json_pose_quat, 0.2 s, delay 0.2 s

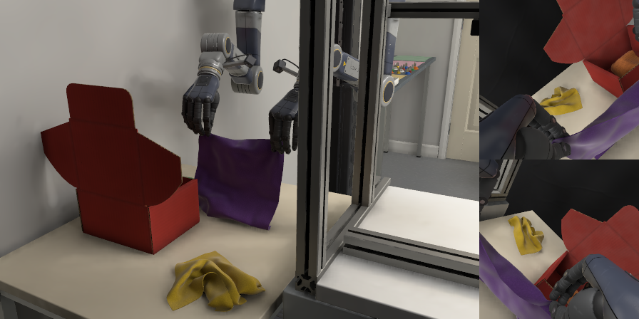R 497 -108 210, 12 4 -99, 96 24 13, 0, tips 15 41 122, 20 56 125, 4 56 124, -12 52 122, -28 54 109. L 498 90 196, 10 -11 -99, -98 13 -12, 0, tips 15 -39 126, 22 -52 126, 3 -50 126, -12 -47 122, -28 -49 109. Base. Camera 1452 559 549, -81 -49 -34, -51 86 -3
{"right": {"position": [0.497, -0.108, 0.210], "rotation": [0.037, 0.614, 0.787, 0.053], "gripper": 0.000, "thumb": [0.015, 0.041, 0.122], "index": [0.020, 0.056, 0.125], "middle": [0.004, 0.056, 0.124], "ring": [-0.012, 0.052, 0.122], "little": [-0.028, 0.054, 0.109]}, "left": {"position": [0.498, 0.090, 0.196], "rotation": [0.004, -0.654, 0.753, -0.075], "gripper": 0.000, "thumb": [0.015, -0.039, 0.126], "index": [0.022, -0.052, 0.126], "middle": [0.003, -0.050, 0.126], "ring": [-0.012, -0.047, 0.122], "little": [-0.028, -0.049, 0.109]}, "base": [0.000, 0.000, 0.000]}

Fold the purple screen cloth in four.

{"right": {"position": [0.463, -0.108, 0.179], "rotation": [0.046, 0.613, 0.786, 0.060], "thumb": [0.016, 0.046, 0.120], "index": [0.021, 0.052, 0.124]}, "left": {"position": [0.464, 0.090, 0.167], "rotation": [0.016, -0.652, 0.753, -0.085], "thumb": [0.016, -0.053, 0.121], "index": [0.021, -0.043, 0.123], "middle": [0.004, -0.047, 0.124], "little": [-0.028, -0.050, 0.109]}}
